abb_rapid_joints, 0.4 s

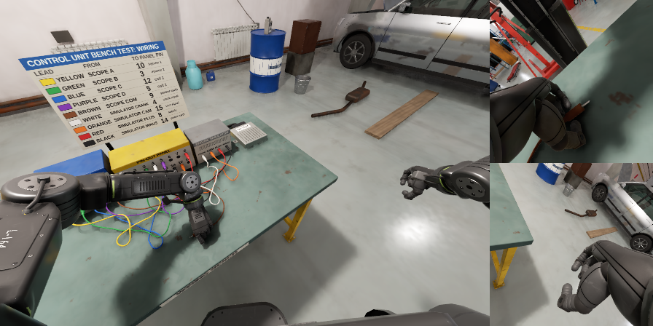R joints 116 112 -115 124 57 -67 49, 382 -493 187, 3 5 -100, 87 -50 0, 13, tips 14 21 90, 14 58 92, 5 36 62, -8 34 55, -17 33 50. L joints 77 32 -113 88 117 -73 -110, 382 129 -3, -3 7 -100, 92 40 0, 13, tips 14 -21 90, 14 -57 91, 5 -36 62, -9 -34 56, -18 -33 50. Torso joints 733. Base. Head -5 46. Camera 132 -9 604, 69 -6 -72, -9 -100 0
T_ROB_R: MoveAbsJ [116.2,111.5,-115.0,123.9,56.9,-66.7,49.2], vmax, fine, tool0;
T_ROB_R: g_MoveTo 13.2;
T_ROB_R: Set_thumb [13.8,21.3,90.5];
T_ROB_R: Set_index [14.1,58.2,91.5];
T_ROB_R: Set_middle [4.7,36.2,61.8];
T_ROB_R: Set_ring [-8.0,33.6,55.1];
T_ROB_R: Set_little [-17.4,32.7,50.3];
T_ROB_L: MoveAbsJ [77.0,32.4,-112.5,88.4,116.7,-72.9,-109.6], vmax, fine, tool0;
T_ROB_L: g_MoveTo 13.0;
T_ROB_L: Set_thumb [14.1,-21.3,90.2];
T_ROB_L: Set_index [14.3,-57.2,90.9];
T_ROB_L: Set_middle [5.2,-36.5,62.1];
T_ROB_L: Set_ring [-8.6,-33.5,55.7];
T_ROB_L: Set_little [-18.1,-33.0,50.1];
Set_torso [733.1];
Set_base [0.0,0.0,0.0];
Set_head [-5.0,46.1];

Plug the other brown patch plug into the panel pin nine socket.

T_ROB_R: MoveAbsJ [116.2,111.5,-115.0,123.9,57.0,-66.7,49.1], vmax, fine, tool0;
T_ROB_R: g_MoveTo 13.4;
T_ROB_R: Set_thumb [13.4,20.7,90.4];
T_ROB_R: Set_index [14.1,58.3,91.5];
T_ROB_R: Set_middle [4.7,36.2,62.0];
T_ROB_R: Set_little [-17.6,33.1,49.8];
T_ROB_L: MoveAbsJ [78.4,32.1,-114.3,88.8,118.0,-72.0,-110.0], vmax, fine, tool0;
T_ROB_L: g_MoveTo 4.6;
T_ROB_L: Set_thumb [14.1,-26.3,91.2];
T_ROB_L: Set_index [15.4,-49.5,91.9];
T_ROB_L: Set_middle [5.2,-36.5,62.2];
T_ROB_L: Set_ring [-8.7,-33.4,55.6];
T_ROB_L: Set_little [-17.7,-33.1,49.9];
Set_base [-0.1,-0.1,0.0];
Set_head [-4.9,46.1];
